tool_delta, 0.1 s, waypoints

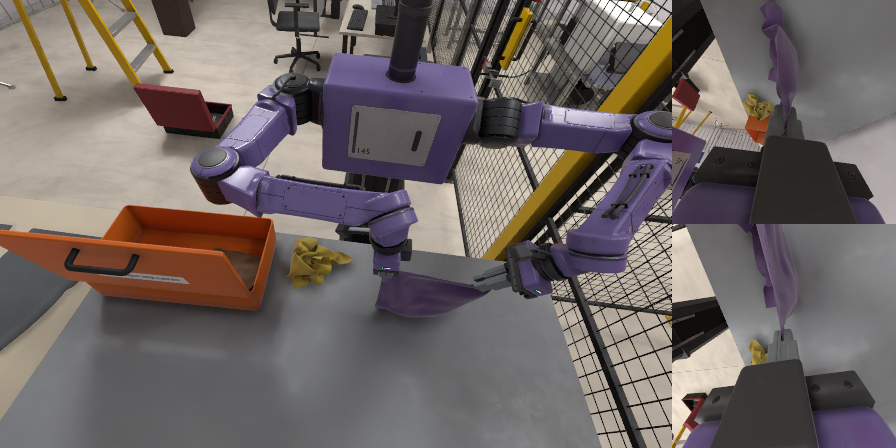R 137 592 342, 15 99 5, -14 7 -99, 2. L 341 582 313, -51 85 14, -15 7 -99, 6. Base. Camera 1657, 4 78 62, 100 -4 0

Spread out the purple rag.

R497533525501500500499 L513535521501500499497 B500500500
